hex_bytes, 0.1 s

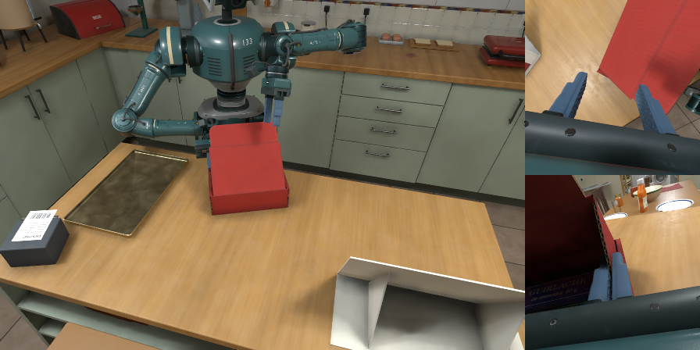R -162 673 873, 12 11 -99, -99 3 -12, 2. L 29 504 884, -9 91 -41, -34 36 87, 62. Base. Camera 778, 0 63 78, 100 0 0

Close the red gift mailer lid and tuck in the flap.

800800800800800800FFF9388588557AF79B8756ED800800800
